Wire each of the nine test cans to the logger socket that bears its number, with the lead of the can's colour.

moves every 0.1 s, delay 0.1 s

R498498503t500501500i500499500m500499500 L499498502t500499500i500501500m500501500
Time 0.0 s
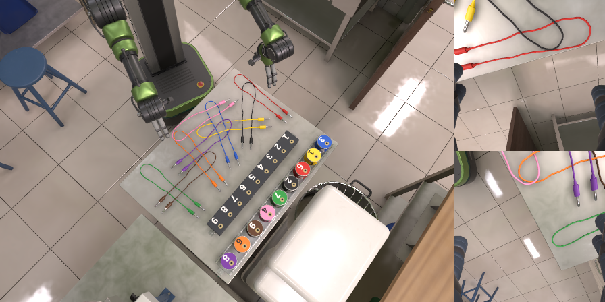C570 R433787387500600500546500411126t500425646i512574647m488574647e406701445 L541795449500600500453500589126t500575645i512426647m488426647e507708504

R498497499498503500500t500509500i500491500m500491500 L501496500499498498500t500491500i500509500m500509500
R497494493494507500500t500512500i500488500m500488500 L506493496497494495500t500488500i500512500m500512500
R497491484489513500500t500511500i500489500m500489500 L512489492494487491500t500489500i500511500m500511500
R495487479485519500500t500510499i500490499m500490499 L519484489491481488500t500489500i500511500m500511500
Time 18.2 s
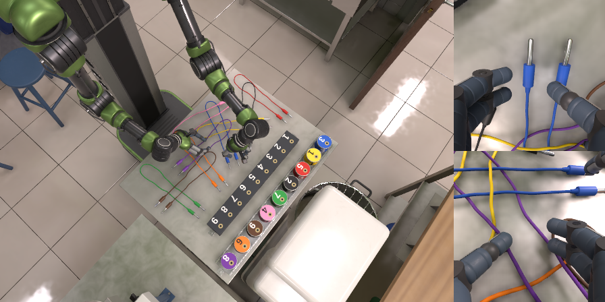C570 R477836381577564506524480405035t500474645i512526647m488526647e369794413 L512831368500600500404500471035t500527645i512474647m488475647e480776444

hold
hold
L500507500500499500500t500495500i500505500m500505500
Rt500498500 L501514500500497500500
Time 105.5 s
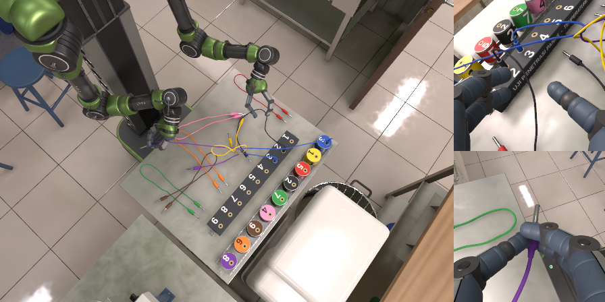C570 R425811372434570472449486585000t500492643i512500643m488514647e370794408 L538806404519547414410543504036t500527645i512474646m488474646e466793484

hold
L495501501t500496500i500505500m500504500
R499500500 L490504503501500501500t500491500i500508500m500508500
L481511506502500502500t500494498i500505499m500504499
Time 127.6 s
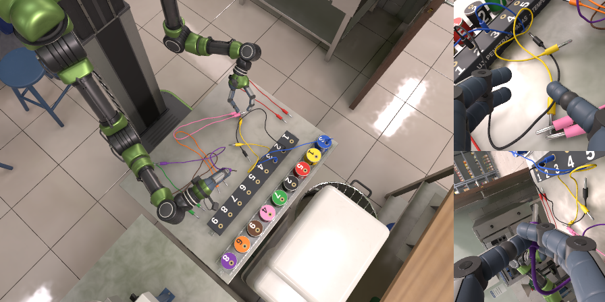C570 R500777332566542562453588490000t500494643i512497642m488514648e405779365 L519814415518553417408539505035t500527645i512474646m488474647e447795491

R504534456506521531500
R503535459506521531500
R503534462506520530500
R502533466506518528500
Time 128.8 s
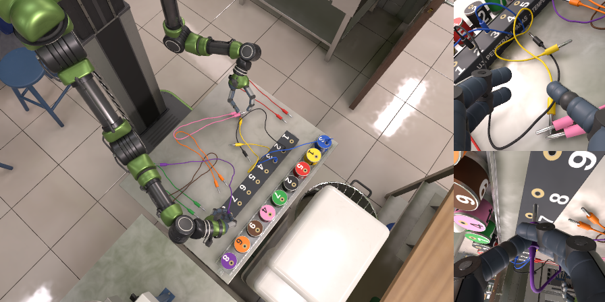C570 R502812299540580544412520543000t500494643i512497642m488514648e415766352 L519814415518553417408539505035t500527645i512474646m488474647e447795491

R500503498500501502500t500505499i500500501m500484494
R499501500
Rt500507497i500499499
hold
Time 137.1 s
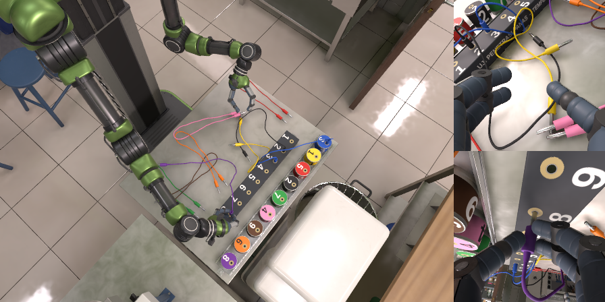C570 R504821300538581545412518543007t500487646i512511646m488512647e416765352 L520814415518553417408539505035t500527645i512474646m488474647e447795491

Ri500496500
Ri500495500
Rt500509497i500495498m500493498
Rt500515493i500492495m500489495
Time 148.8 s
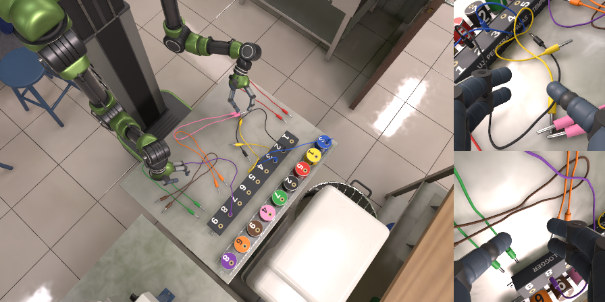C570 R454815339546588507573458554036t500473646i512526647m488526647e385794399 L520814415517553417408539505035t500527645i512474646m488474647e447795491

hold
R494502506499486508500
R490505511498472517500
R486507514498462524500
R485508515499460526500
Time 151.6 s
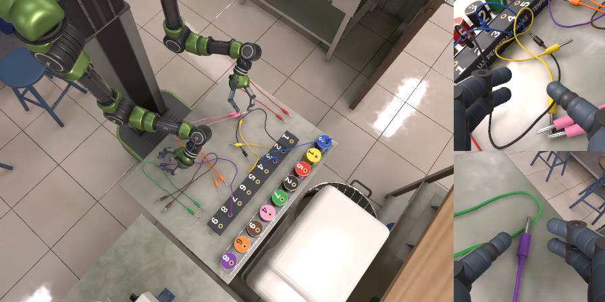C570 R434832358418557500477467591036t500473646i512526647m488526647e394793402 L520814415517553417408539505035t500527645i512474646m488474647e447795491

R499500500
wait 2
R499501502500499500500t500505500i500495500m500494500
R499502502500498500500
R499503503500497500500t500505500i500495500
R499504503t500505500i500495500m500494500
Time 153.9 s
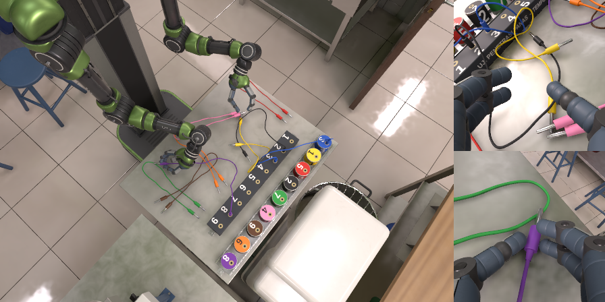C570 R434838358418557496473467590011t500488644i512516647m488517647e393793402 L520814415517553417408539505035t500527645i512474646m488474647e447795491

Rt500499503i500495500m500495500
Rt500500502
Rt500501502i500495500m500494500
Rt500503501i500494500m500492499
Rt500503501i500495500
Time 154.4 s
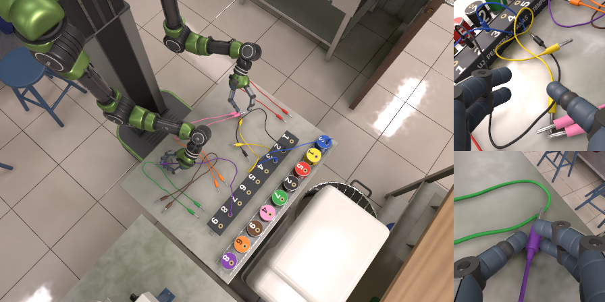C570 R435838358418557496473467590008t500490645i512512647m488518648e393793402 L520814415517553417408539505035t500527645i512474646m488474647e447795491

Rt500504500i500494499m500490498
Rt500503498i500497498m500492497
Rt500512493i500491495m500485494
Rt500520488i500486492m500478490
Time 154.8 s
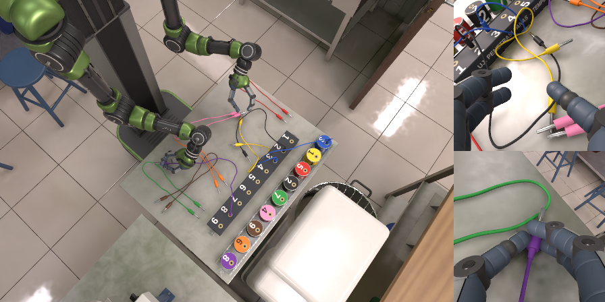C570 R435837358418558496472467590002t500493646i512506646m488518648e393793402 L520814415517553417408539505035t500527645i512474646m488474647e447795491

Rt500521487i500485492m500475489
Rt500518490m500474489
Ri500488494m500475490
Rt500516491
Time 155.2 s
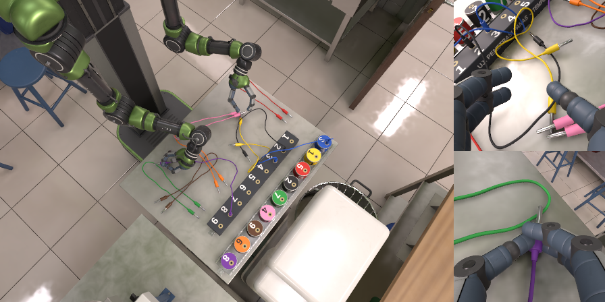C570 R435838358418557496473466590000t500497642i512501643m488518648e393793402 L520814415517553417408539505035t500527645i512474646m488474647e447795491

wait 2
R498498499499501498500
R499492497498502497500
R503482491496504493500m500473488
R508473485495505489500t500511495i500493497m500478491
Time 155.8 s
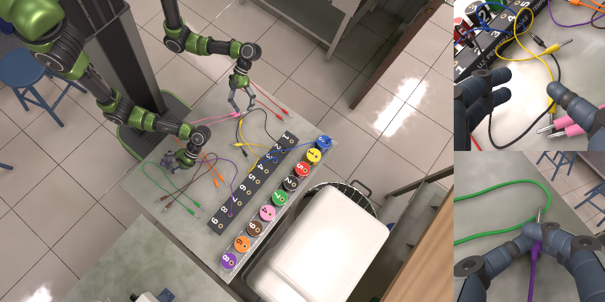C570 R435837358419558497473467590000t500497642i512501643m488518648e393793402 L520814415517553417408539505035t500527645i512474646m488474647e447795491

R515468473492508484500t500505498i500498499m500483493
R522467462491510480500t500504499i500499500m500484494
R529467451489512477500m500485494
R533469445489513475500t500507497i500497499m500484494
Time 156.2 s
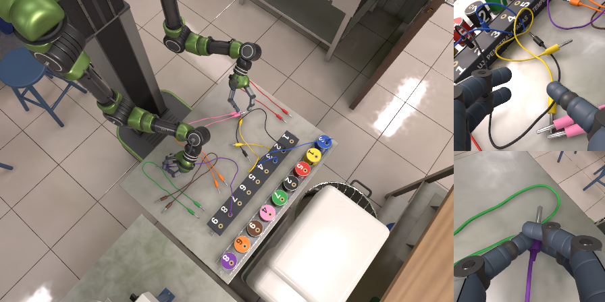C570 R439828350429571498476479595000t500495644i512502644m488517648e395792400 L520814415517553417408539505035t500527645i512474646m488474647e447795491

R534470442488513474500t500510495i500495497m500483493
R534471441488513474500t500513493i500493496m500481492
R534471441487513474500t500515492i500492495m500479491
R534472442487513474500t500516491i500490495m500477490
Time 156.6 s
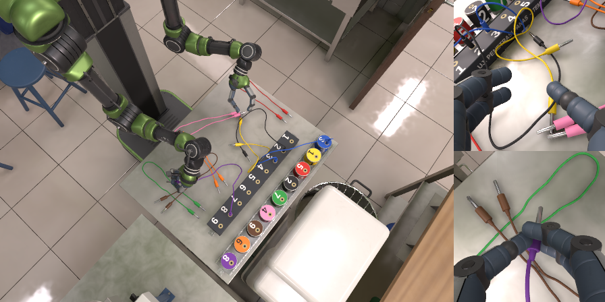C570 R451818330453588497488497599000t500495644i512501644m488516648e403789392 L520814415517553417408539505035t500527645i512474646m488474647e447795491

R535473442487513473500t500518490i500489494m500475488
R535474441488513473500
R536476441488513473500
R535479440488514473500
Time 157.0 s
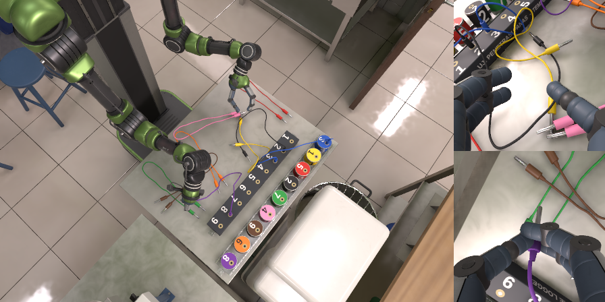C570 R464809310481597488506513599000t500496643i512500643m488516648e410785383 L520814415517553417408539505035t500527645i512474646m488474647e447795491

R536484440488514473500
R536490440488514473500
R537496440487513473500
R537502440487513473500
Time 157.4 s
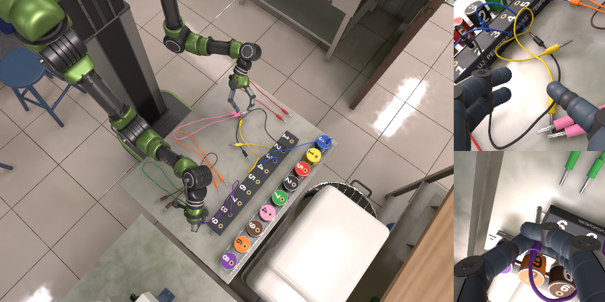C570 R477803289508597475527521594000t500496643i512500643m488516648e415779373 L520814415517553417408539505035t500527645i512474646m488474647e447795491

R536506442488513474500
R534509446489512476500
R529511454490510479500
R523513464492508483500
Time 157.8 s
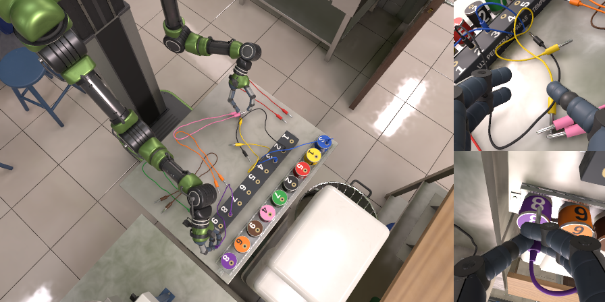C570 R490805268531586459548523585000t500496643i512500643m488516648e420772365 L520814415518553417408539505035t500527645i512474646m488474647e447795491

R516512476494506488500
R510510485496503492500t500519489m500477490
R505506493
Rt500514492i500494497m500481492
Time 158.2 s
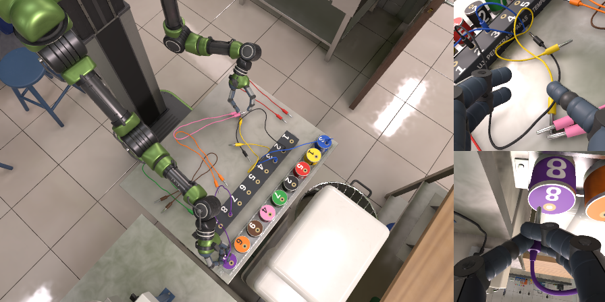C570 R497808257540577450558521579000t500496643i512500643m488517648e424766360 L520814415518553417408539505035t500527645i512474646m488474647e447795491

Rt500508496i500498499m500485494
R499499501500501500500t500506497i500499500m500487495
Ri500499500
hold
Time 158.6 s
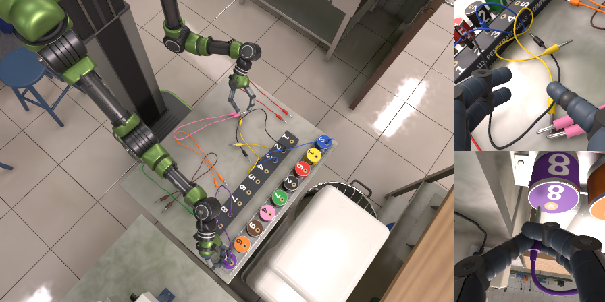C570 R498809256541576449559520578000t500495643i512501644m488517648e424766359 L520814415518553417408539505035t500527645i512474646m488474647e447795491

hold
hold
hold
R500498501
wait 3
R502499503501500501500
R505500505503500502500
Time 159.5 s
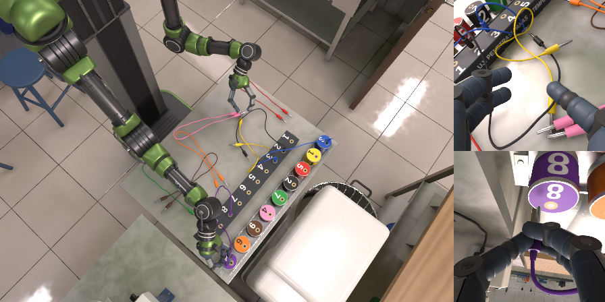C570 R498809256541576449559520578000t500495643i512502644m488517648e424765359 L520814415517553417408539505035t500527645i512474646m488474647e447795491

R508501507504501502500
R508501507504501502500
R507503504
R506503500
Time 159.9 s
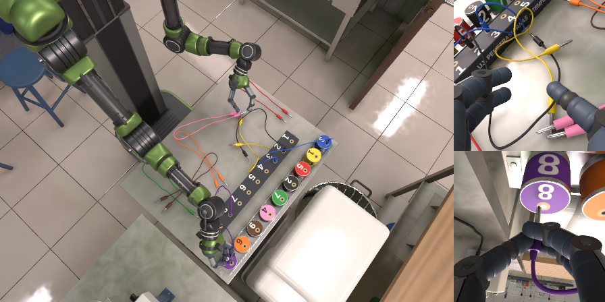C570 R500810258539578452559519578000t500495643i512502644m488517648e427763359 L520814415518553417408539505035t500527645i512474646m488474647e447795491

R504504498
R502504498
R500505499
R499506501
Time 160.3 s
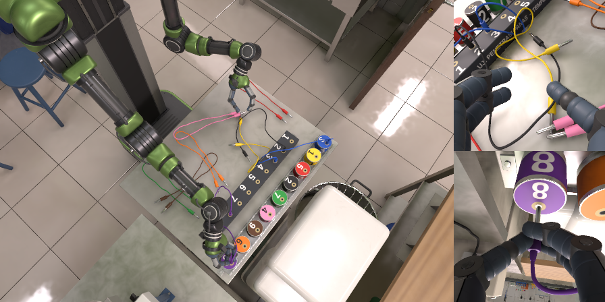C570 R502811257538579452559518578000t500495643i512502644m488517648e429760357 L520814415518553417408539505035t500527645i512474646m488474647e447795491

R498506501
R499505501
R499504501
R499504501
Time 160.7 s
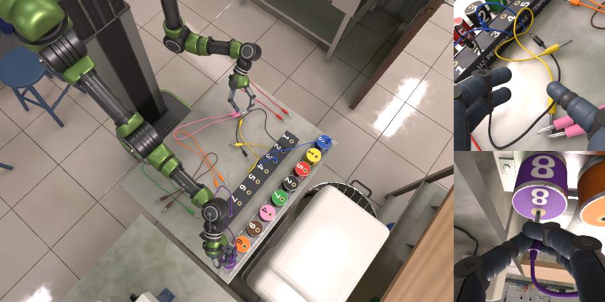C570 R502814257538579452559518578000t500495643i512502644m488517648e429759357 L520814415517553417408539505035t500527645i512474646m488474647e447795491

R498504501
R498506501t500508497i500497499m500486495
R498507501t500511495i500495498m500484494
R499509501t500513494i500493497m500482493
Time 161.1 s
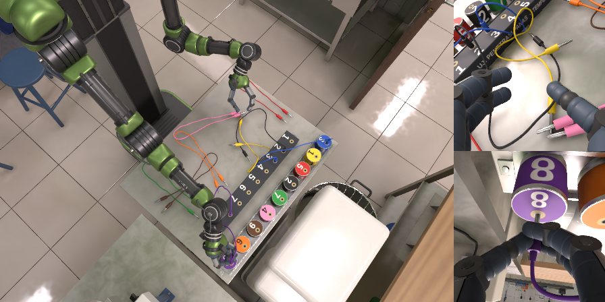C570 R502814257539579452559518578000t500495643i512502644m488517648e429759357 L520814415518553417408539505035t500527645i512474646m488474647e447795491

Rt500515491i500492495m500481492
Rt500516490i500490494m500482492
Rt500519489i500488494m500480492
hold
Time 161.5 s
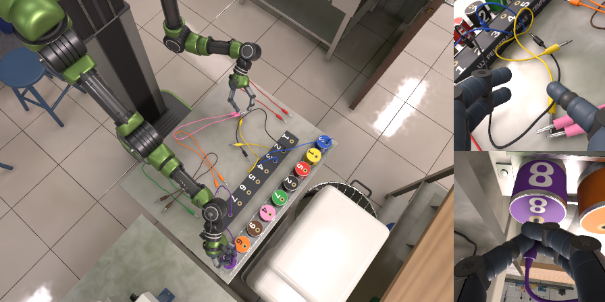C570 R502816257539579452559519578000t500496643i512501643m488513646e430758356 L520814415518553417408539505035t500527645i512474646m488474647e447795491

hold
R499501501t500516491i500492496m500482493
R499500501t500504497i500502499m500491496
Rt500490501i500513502m500501499
R499499500t500485502i500517503m500505500
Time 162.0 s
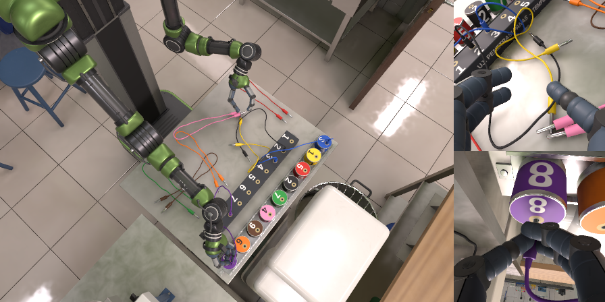C570 R502816257539579452559519578000t500496643i512502643m488513646e430759356 L520814415517553417408539505035t500527645i512474646m488474647e447795491

R501496500t500485503m500506501
R502493500m500505501
R502493501t500497501m500503501
Rm500501500
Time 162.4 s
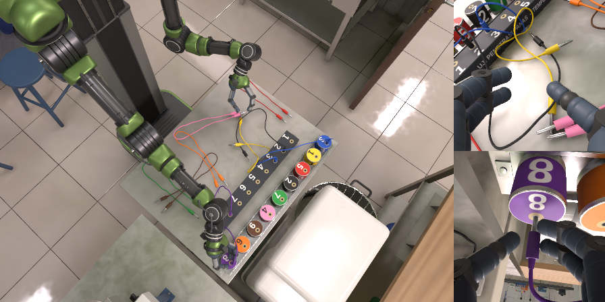C570 R503815257538579452559518578019t500481645i512517646m488518646e430758356 L520814415517553417408539505035t500527645i512474646m488474647e447795491

Rm500499500
hold
hold
R502498502t500505500i500495500m500495500
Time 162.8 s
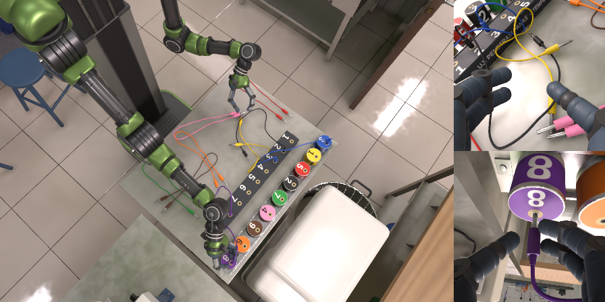C570 R503815257538579452559518578019t500481645i512517646m488518647e430758356 L520814415518553417408539505035t500527645i512474646m488474647e447795491

R503497503
R503497503t500505500m500495500
Rt500505500i500495500m500495500
Rt500505500i500495500m500495500
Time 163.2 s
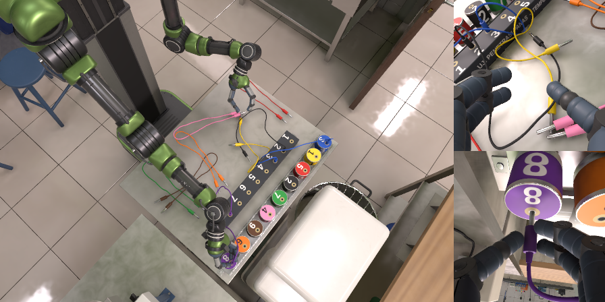C570 R504814258538579452559518578010t500486645i512513646m488514647e431757356 L520814415517553417408539505035t500527645i512474646m488474647e447795491

Rt500499500i500495500m500499500
R497499501t500499500i500495500m500500499
R495500501i500495500
Ri500495500
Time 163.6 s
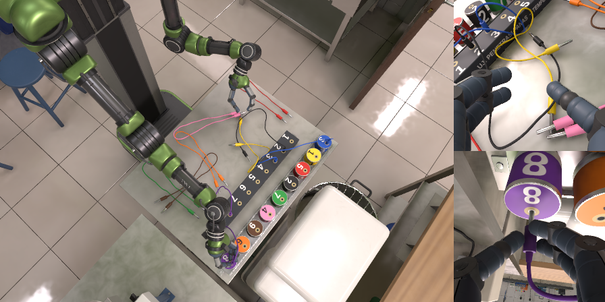C570 R504814258538579452559518578007t500486646i512508647m488513647e431757356 L520814415517553417408539505035t500527645i512474646m488474647e447795491

Rt500505498i500497499m500495499
Rt500512495i500493496m500490497
Rt500513495i500493496m500489497
Rt500512495m500489496
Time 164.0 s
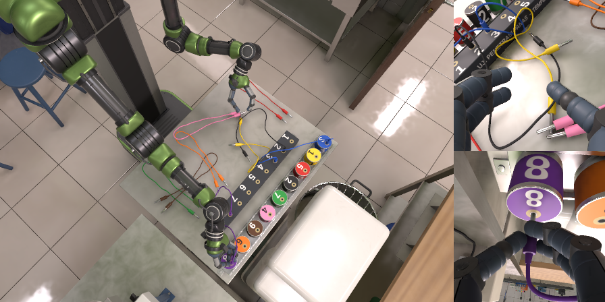C570 R503815258538579453559518578002t500489645i512504646m488513647e430758357 L520814415517553417408539505035t500527645i512474646m488474647e447795491

Ri500496498
Rt500511495i500496498m500487495
R498499502m500486495
R497500502t500512495i500495498
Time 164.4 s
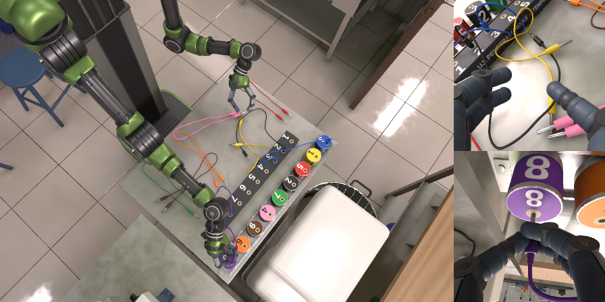C570 R503815258538579452559518578000t500491644i512500644m488513647e430758357 L520814415517553417408539505035t500527645i512474646m488474647e447795491

Rt500512494m500485494
R497501501t500513494
R498503501i500494497
R498504501m500484494
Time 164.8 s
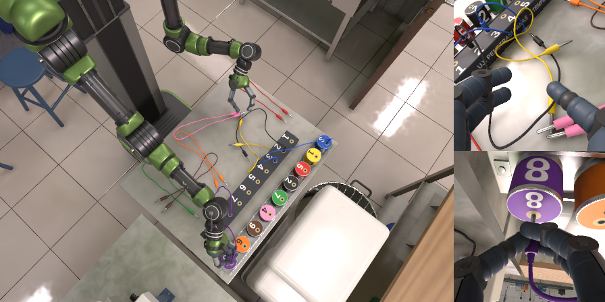C570 R503815258539579452559518578000t500492644i512500644m488514647e430759357 L520814415518553417408539505035t500527645i512474646m488474647e447795491

R499505501t500515492i500493496m500482492
R499507501t500517491i500491495m500480492
R499508501t500519489i500489494m500479490
R498508501t500520489i500489494m500478490
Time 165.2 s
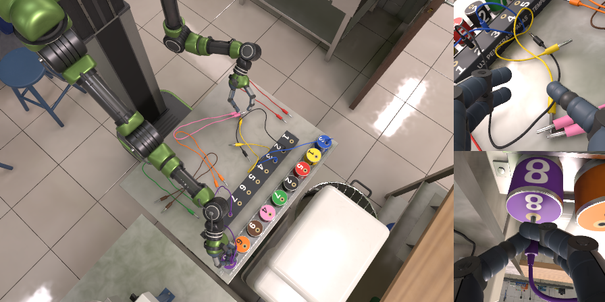C570 R503816258539579452559519578000t500493643i512499643m488513647e430758357 L520814415518553417408539505035t500527645i512474646m488474647e447795491

R498508501
hold
R499505501501500501500
R498503502
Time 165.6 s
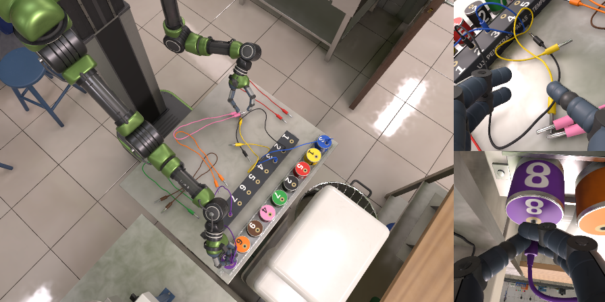C570 R503817258539579452559518578000t500493643i512498643m488513647e430758356 L520814415517553417408539505035t500527645i512474646m488474647e447795491

hold
hold
R498501502
R499499502501499501500t500516492i500494496m500481492
R499495500502495503500t500505497i500504500m500490496
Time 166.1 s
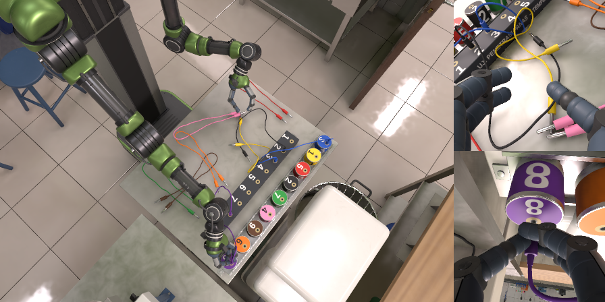C570 R503817258538579452559518578000t500493643i512498643m488513647e430758356 L520814415518553417408539505035t500527645i512474646m488474647e447795491

R500490499503491504500t500494502i500514503m500499499
R501485497504488506500t500491502i500516503m500502499
R501482497504488506500t500491502i500513503
R500486498503491504500t500493502 L499499501
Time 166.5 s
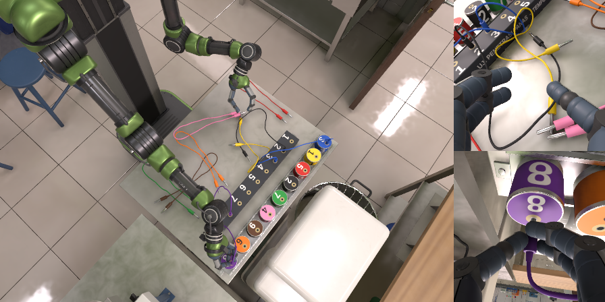C570 R503815257539582458552518583006t500488644i512508645m488514647e430758355 L520814415517553417408539505035t500527645i512474646m488474647e447795491

Rt500498501
hold
hold
hold
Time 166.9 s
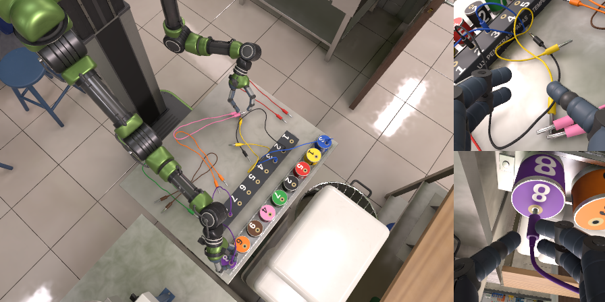C570 R504812257539585464545517588015t500483646i512514646m488515646e429756354 L520814415518553417408539505035t500527645i512474646m488474647e447795491

Rt500506499i500496500m500496500
hold
R499499501t500506499i500496500
Rt500505500i500496500m500496500
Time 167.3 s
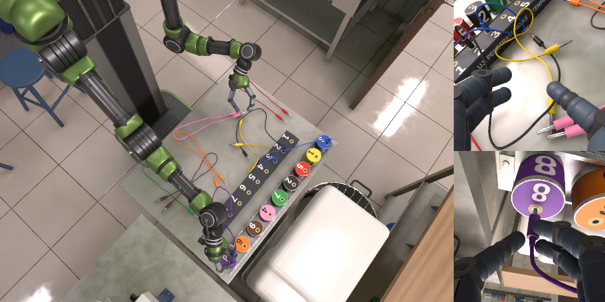C570 R504812257539585464545517588008t500487645i512512646m488513646e429756354 L520814415517553417408539505035t500527645i512474646m488474647e447795491

Rt500504500i500496500m500496500
Rt500504500i500496500m500496500
Rt500505498i500496499m500496499
Rt500506497i500495498m500496498
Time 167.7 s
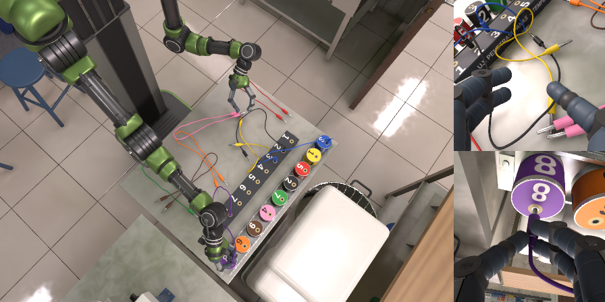C570 R504812257539585464545517588001t500491646i512509647m488510647e429756354 L520814415518553417408539505035t500527645i512474646m488474647e447795491

Rm500495498
Rt500505498i500495498
Rt500506498
Rt500507498i500494498m500494498
R499501501t500507497i500493497m500493497
R499504501t500508496
R499508501t500509496i500492497m500492497
R499513501i500493497m500491496
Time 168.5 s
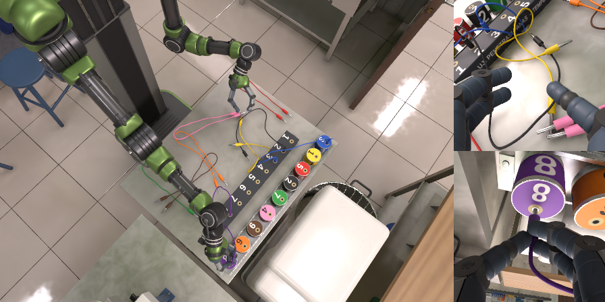C570 R504812257539585463545517588000t500494644i512507646m488509647e429756354 L520814415518553417408539505035t500527645i512474646m488474647e447795491

R499517502t500510496i500494498
R498521503t500509496
R497523503t500504498i500499500m500495498
R497524503t500503500i500501501m500496499
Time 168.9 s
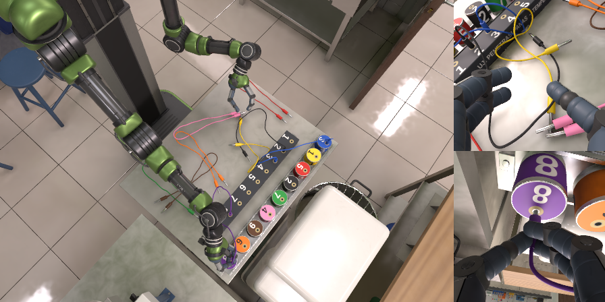C570 R504813256540584462545518587000t500495644i512503644m488509646e430755353 L519814415518553417408539505035t500527645i512474646m488474647e447794491

R499513502t500503499
R499504502
R499498502
R499493502
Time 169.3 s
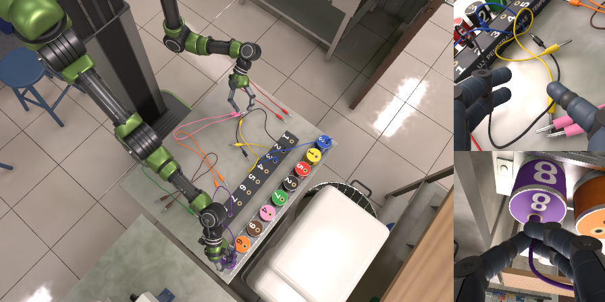C570 R503816257539584463545518588000t500493644i512503645m488509646e430754353 L520814415517553417408539505035t500527645i512474646m488474647e447795491

R499491502
Ri500500499m500495498
Rt500505498i500499499m500494498
Rt500506498m500493498
